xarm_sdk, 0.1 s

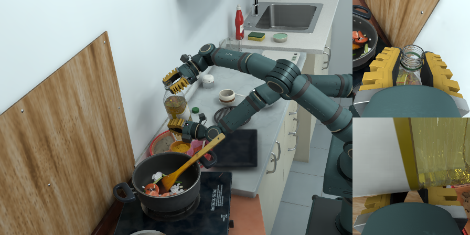R 792 179 187, 100 -6 3, 1 -32 -95, 0. L 772 184 382, 63 66 -41, 77 -61 21, 29. Camera 85 1519 1212, 38 -75 -55, -92 -38 -12
right.set_servo_cartesian([792.1, 178.8, 186.7, -88.0, -18.3, -93.9])
right.set_gripper_position(0)
left.set_servo_cartesian([772.0, 184.1, 381.7, 152.7, -62.8, 76.2])
left.set_gripper_position(283)

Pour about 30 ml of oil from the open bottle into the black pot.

right.set_servo_cartesian([791.8, 186.6, 187.7, -86.9, -25.8, -92.3])
right.set_gripper_position(8)
left.set_servo_cartesian([768.6, 218.8, 381.6, 148.7, -55.5, 81.7])
left.set_gripper_position(191)
